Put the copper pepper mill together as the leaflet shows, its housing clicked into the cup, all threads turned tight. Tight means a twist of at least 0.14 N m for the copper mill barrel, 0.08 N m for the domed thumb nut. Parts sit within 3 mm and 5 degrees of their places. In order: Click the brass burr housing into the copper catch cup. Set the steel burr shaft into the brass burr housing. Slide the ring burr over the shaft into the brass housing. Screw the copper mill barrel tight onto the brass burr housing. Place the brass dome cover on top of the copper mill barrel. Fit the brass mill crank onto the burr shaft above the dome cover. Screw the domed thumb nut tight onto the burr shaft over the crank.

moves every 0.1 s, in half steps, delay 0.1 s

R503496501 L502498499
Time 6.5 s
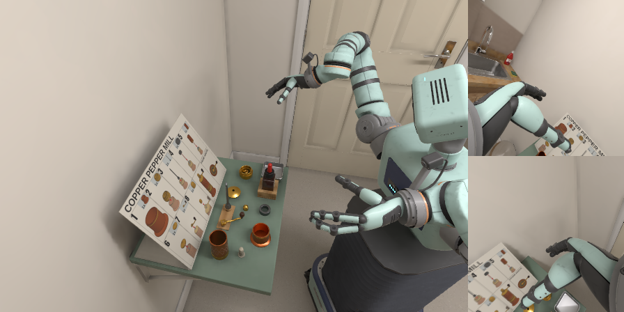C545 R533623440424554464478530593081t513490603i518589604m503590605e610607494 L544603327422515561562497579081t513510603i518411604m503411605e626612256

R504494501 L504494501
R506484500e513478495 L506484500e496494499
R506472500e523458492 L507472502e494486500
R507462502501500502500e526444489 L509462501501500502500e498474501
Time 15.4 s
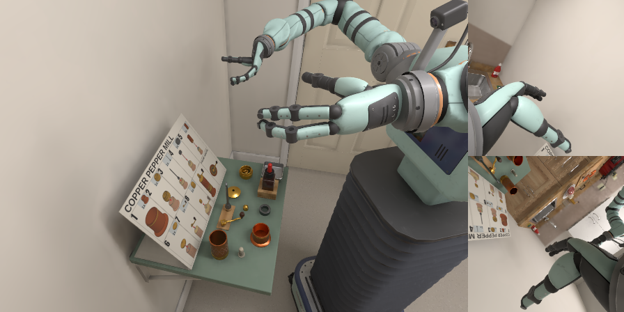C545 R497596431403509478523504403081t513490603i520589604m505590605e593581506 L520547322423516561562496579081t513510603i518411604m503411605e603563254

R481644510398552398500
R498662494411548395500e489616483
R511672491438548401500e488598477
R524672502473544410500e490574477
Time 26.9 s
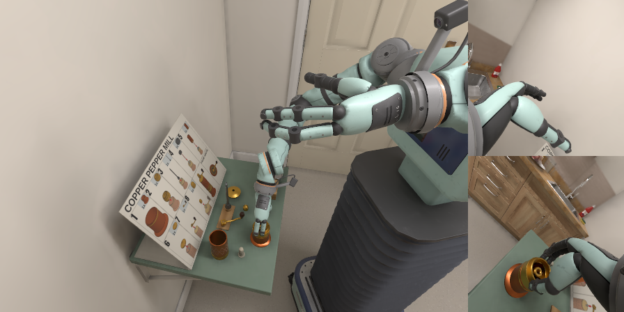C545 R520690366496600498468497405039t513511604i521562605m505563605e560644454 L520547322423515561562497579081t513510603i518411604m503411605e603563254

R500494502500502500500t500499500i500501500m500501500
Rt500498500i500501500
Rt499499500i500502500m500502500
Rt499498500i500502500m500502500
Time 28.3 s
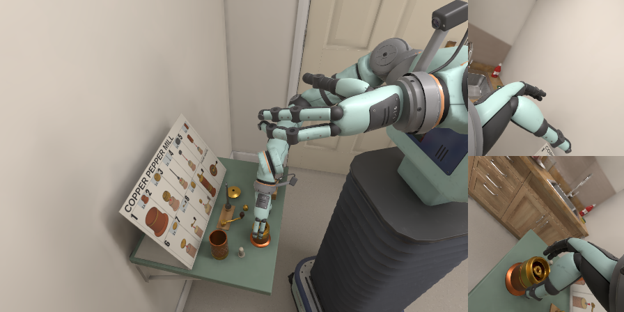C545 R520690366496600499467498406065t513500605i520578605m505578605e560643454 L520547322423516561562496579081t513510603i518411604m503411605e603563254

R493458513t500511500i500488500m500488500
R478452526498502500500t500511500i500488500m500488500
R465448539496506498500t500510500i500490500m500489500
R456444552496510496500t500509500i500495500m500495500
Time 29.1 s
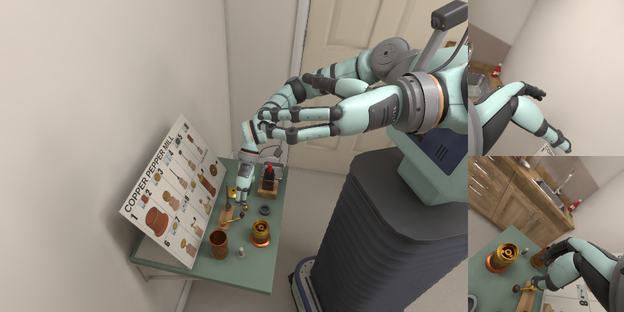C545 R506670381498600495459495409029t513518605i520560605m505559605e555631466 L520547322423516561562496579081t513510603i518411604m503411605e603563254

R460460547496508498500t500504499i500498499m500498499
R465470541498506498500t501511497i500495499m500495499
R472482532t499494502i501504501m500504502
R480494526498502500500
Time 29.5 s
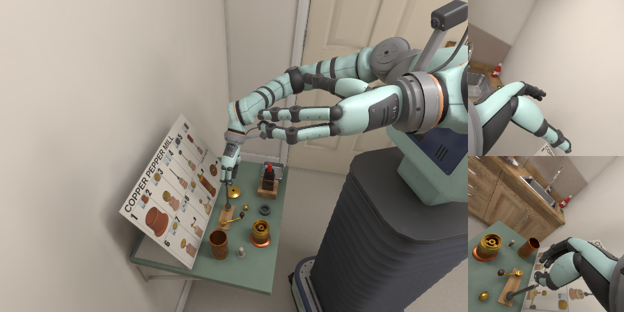C545 R497662391500600492453493412016t513526603i520555604m505555604e555625470 L520547322423516561562496579081t513510603i518411604m503411605e603563254

R487508517t499492502
R495522508
R500520502
R504508500
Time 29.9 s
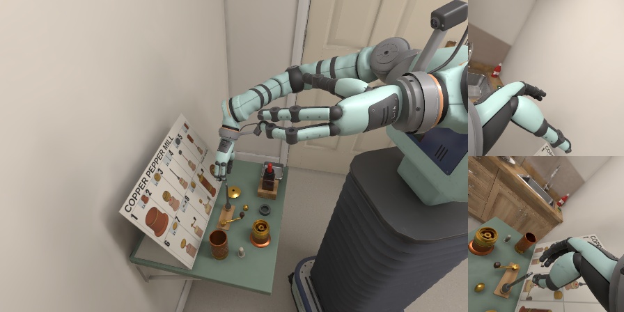C545 R493664395500600491452492412025t513521604i520558605m505559605e555626471 L520547322423516561562496579081t513510603i518411604m503411605e603563254

hold
hold
R502498500
R502504500
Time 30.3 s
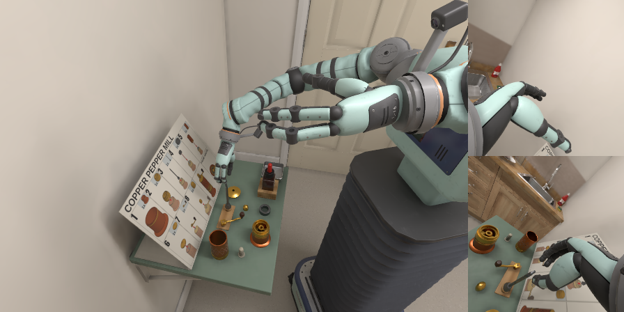C545 R493665395500600491452492412026t512520604i520558605m505559605e555626471 L520547322423516561562496579081t513510603i518411604m503411605e603563254

R502514500
R502526500502502500500
R502534500
R502534500
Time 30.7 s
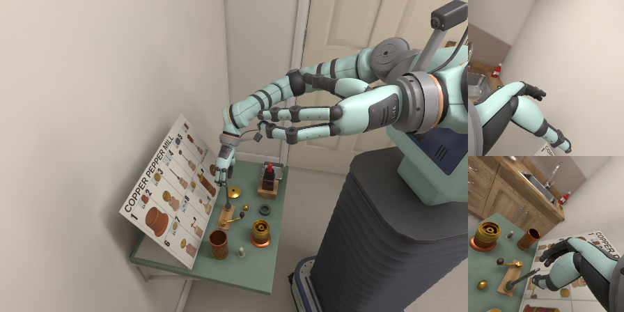C545 R493670395500600492452493413026t512520604i520558605m505559605e556628470 L520547322423516561562496579081t513510603i518411604m503411605e603563254

R502530500
R502524500
R502516500
R502508500
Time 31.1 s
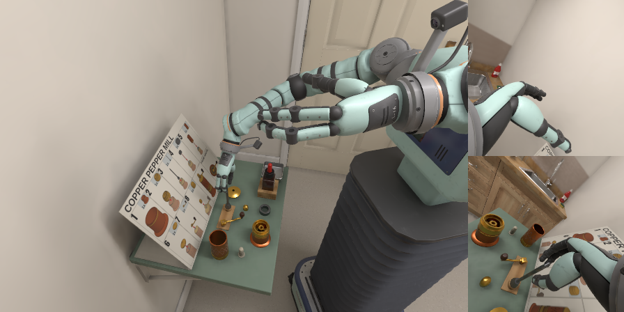C545 R493677395500600492452493413026t513520604i520558605m505559605e557631468 L520547322423516561562496579081t513510603i518411604m503411605e603563254

R502502500
hold
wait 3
Rt500506500i500496500m500495500
hold
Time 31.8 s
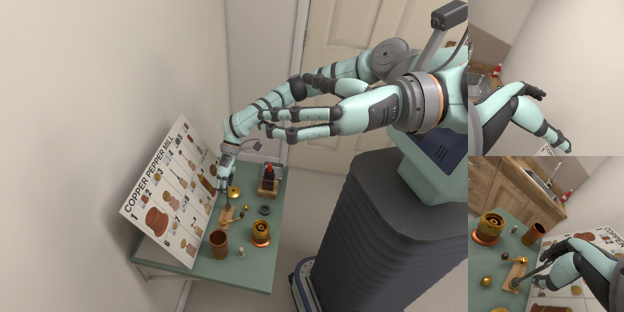C545 R493678395500600492452493413026t513520604i520558605m505559605e557632468 L520547322423516561562496579081t513510603i518411604m503411605e603563254

Rm500495500
Rt500505500i500496500m500495500
Rt500504500i500496500m500495500
Rt500504500i500496500m500495500
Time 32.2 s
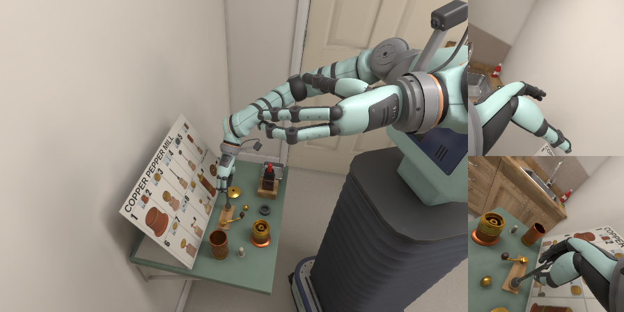C545 R493678395500600492452493413014t513527605i520553605m505552605e557632468 L520547322423516561562496579081t513510603i518411604m503411605e603563254

Rt500505500i500496500m500495500
Ri500496500m500495500
Rt500505500i500496500m500495500
Rt500505500i500495500m500494500
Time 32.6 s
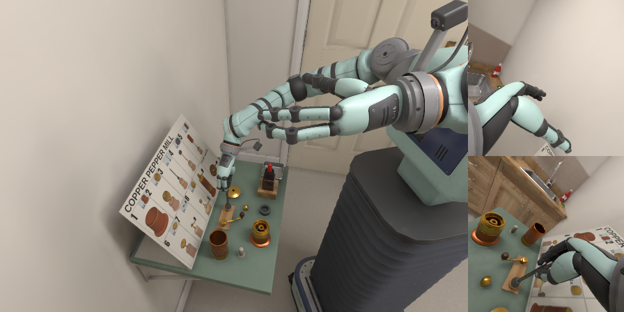C545 R493678395500600492452493413004t513531605i520549605m505547606e557632468 L520547322423516561562496579081t513510603i518411604m503411605e603563254

Rt500502500i500495500
Rt500503499i499499500m500499499
Rt500506498i499499499m500499498
Rt500506498m500499498
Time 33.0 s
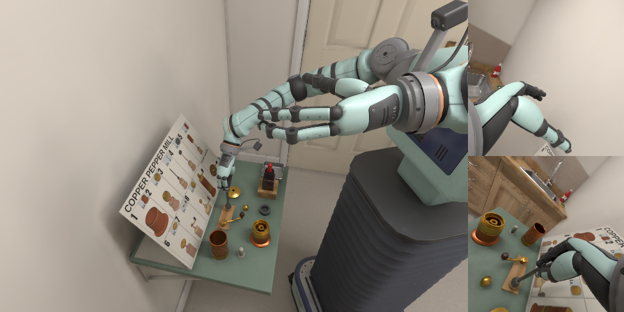C545 R493678395500600492452493413000t513532605i521547606m505543606e557632468 L520547322423516561562496579081t513510603i518411604m503411605e603563254

Rt500506498i499496498m500496498
Rm500496499
Rm500497500
Ri499497500
hold
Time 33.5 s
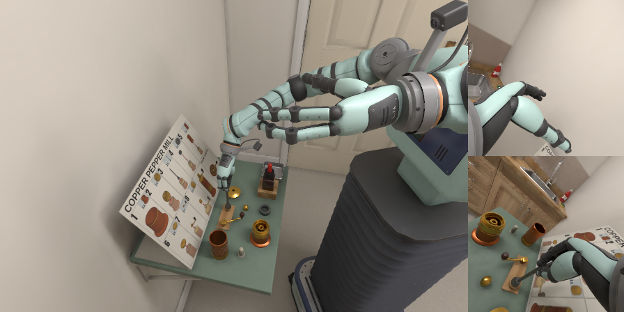C545 R493678395500600492452493413000t513534604i521547605m506542605e557632468 L520547322423516561562496579081t513510603i518411604m503411605e603563254

Ri499496499
hold
hold
R504496500
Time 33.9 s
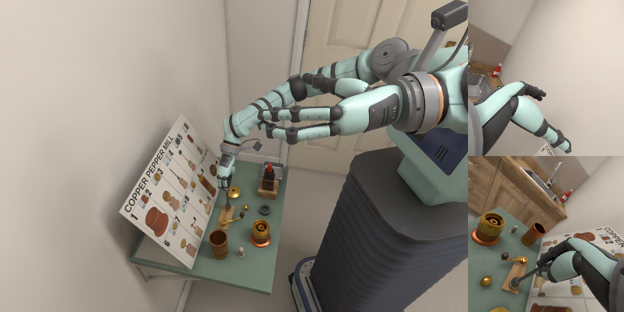C545 R493678395500600492452493413000t513534604i520547606m506542605e557632468 L520547322423516561562496579081t513510603i518411604m503411605e603563254

hold
hold
hold
R502482500
R502466500
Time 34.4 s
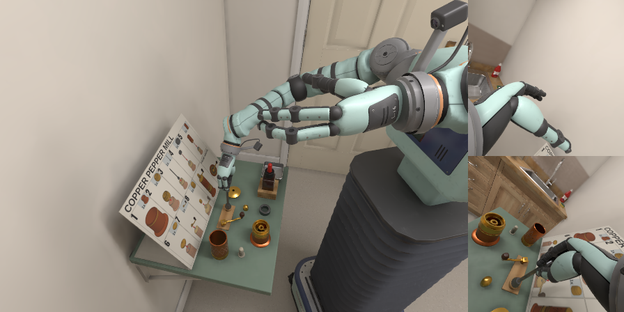C545 R493678395500600492452493413000t513534605i521547606m506542605e557632468 L520547322423516561562496579081t513510603i518411604m503411605e603563254

R506446498
R509432493
R515432489
R521436480t501505499m500499499
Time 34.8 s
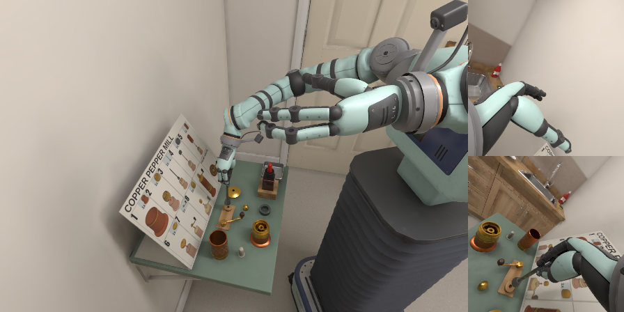C545 R494668394500600492452493413000t512535604i521547606m505541605e556627470 L520547322423516561562496579081t513510603i518411604m503411605e603563254

R533448465498500500500e492490495
R546462452
R560478441
R567490435
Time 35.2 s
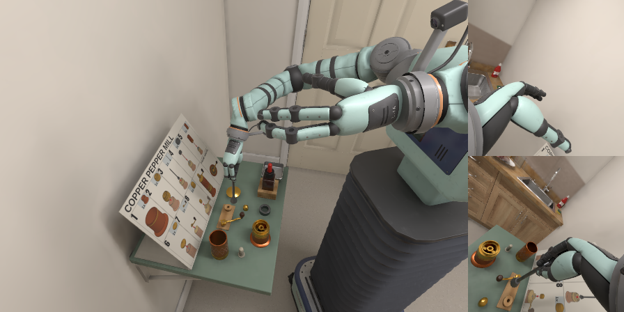C545 R501657387499600492452492413000t513535605i521547606m505540604e554624470 L520547322423516561562496579081t513510603i518411604m503411605e603563254

R563494437
R556496443
R547496454t500505498
R539498463498498500500
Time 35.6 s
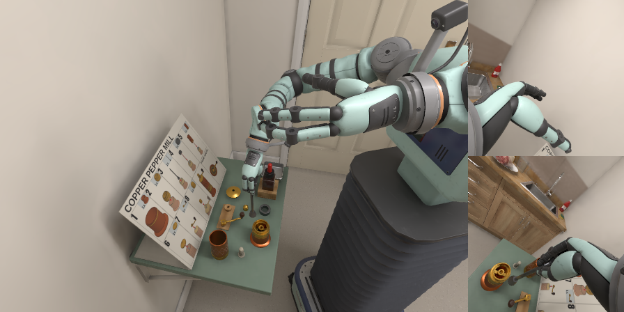C545 R512656375499600492451492413000t513535605i521547606m505540604e552626464 L520547322423516561562496579081t513510603i518411604m503411605e603563254

R526510476
R517522487
R510526495
R504522500
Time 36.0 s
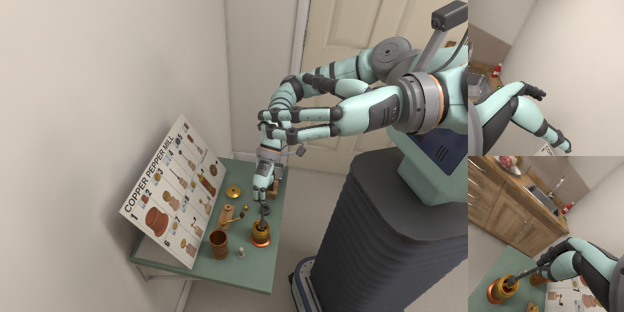C545 R520659367499600491452492413000t513535604i521547606m505540604e552629461 L520547322423516561562496579081t513510603i518411604m503411605e603563254

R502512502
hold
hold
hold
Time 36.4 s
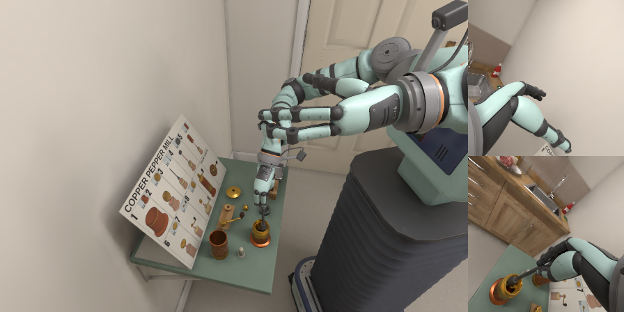C545 R520662367499600491452491413000t514535604i521548606m505539604e553631460 L520547322423516561562496579081t513510603i518411604m503411605e603563254

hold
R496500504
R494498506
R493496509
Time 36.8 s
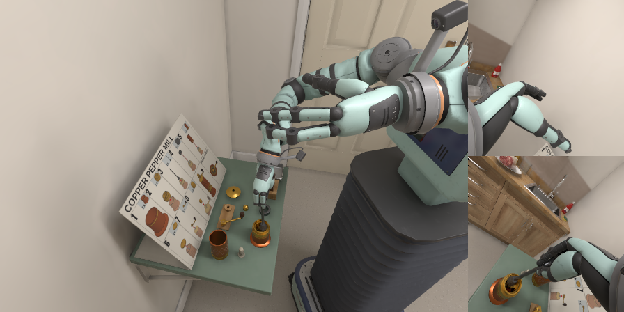C545 R520662367499600491452491413000t514535604i521548606m505540604e553631461 L520547322423516561562496579081t513510603i518411604m503411605e603563254

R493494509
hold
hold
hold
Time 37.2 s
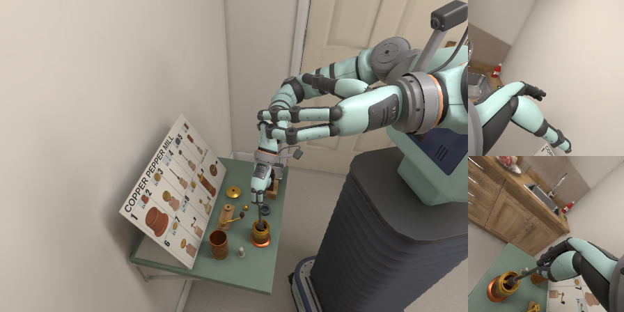C545 R518662368499600491452492413000t514535604i521548606m505540604e553630461 L520547322423516561562496579081t513510603i518411604m503411605e603563254

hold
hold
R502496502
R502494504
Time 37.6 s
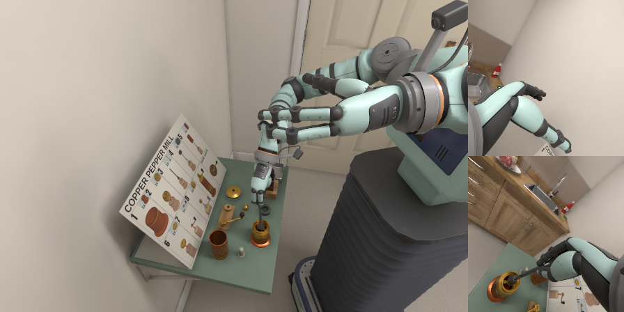C545 R518661368499600491452492413000t514535604i521548606m505540604e553630461 L520547322423516561562496579081t513510603i518411604m503411605e603563254

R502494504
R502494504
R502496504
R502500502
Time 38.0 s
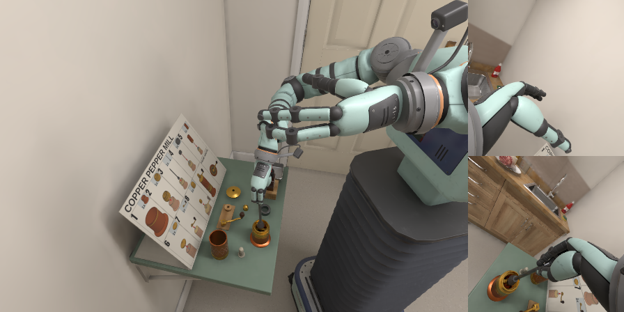C545 R518661369499600491452492413000t514535604i521548606m505540604e553630462 L520547322423516561562496579081t513510603i518411604m503411605e603563254

R502502500
R502502500
R504502500
R506504500
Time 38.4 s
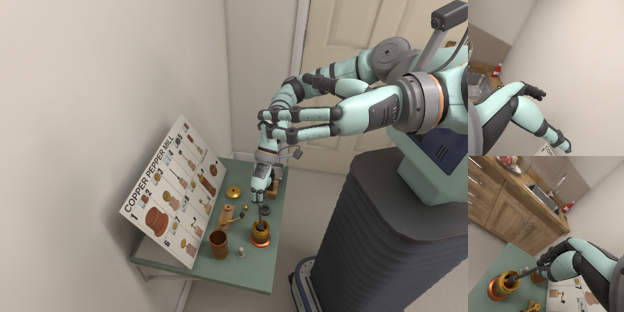C545 R518662369499600491452492413000t514535604i521548606m505540604e553630462 L520547322423516561562496579081t513510603i518411604m503411605e603563254

R510504495
R511504493
R510502495
hold
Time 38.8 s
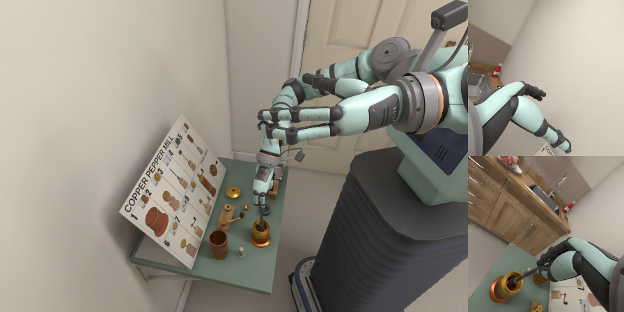C545 R520664367499600491452492413000t514535604i521548606m505540604e553632461 L520547322423516561562496579081t513510603i518411604m503411605e603563254

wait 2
Rt499503499i499497499m500502501
Rt499495500i500503500m501510502
Rt499486501i500510500m501518502
Rt499483500i500512499m501517501
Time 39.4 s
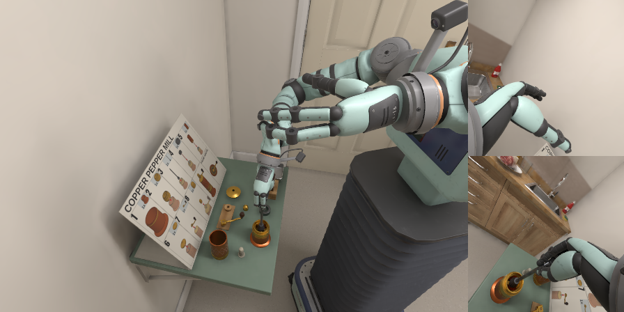C545 R520664367499600491452492413000t513535604i521549606m505541604e554632461 L520547322423516561562496579081t513510603i518411604m503411605e603563254

Ri500510499m500519501
Ri498506498m499515500
Rm499512500
R502498502500502500500i497500499m500508500
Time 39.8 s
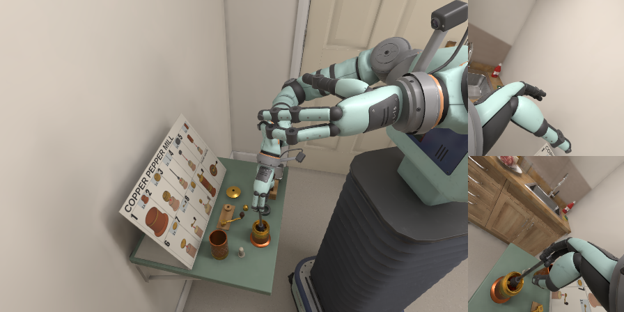C545 R520664367499600491452492413030t512519604i522563605m505560605e554632461 L520547322423516561562496579081t513510603i518411604m503411605e603563254

hold
Ri498498500m501501501
Ri499497500
Ri499497500m501498501
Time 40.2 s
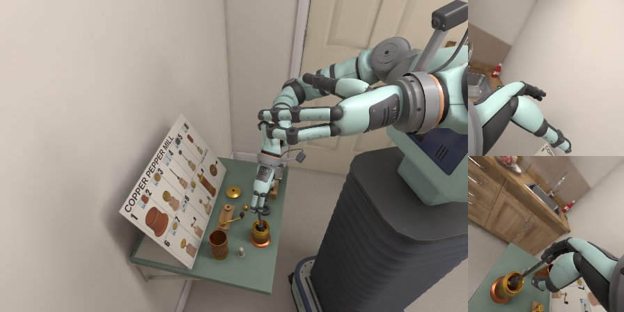C545 R520664367499600491451492413035t512518604i519564605m505567605e554632461 L520547322423516561562496579081t513510603i518411604m503411605e603563254

Ri500496500m501497500
Rm501496500
R504498504m501496500
R507498508i500498501
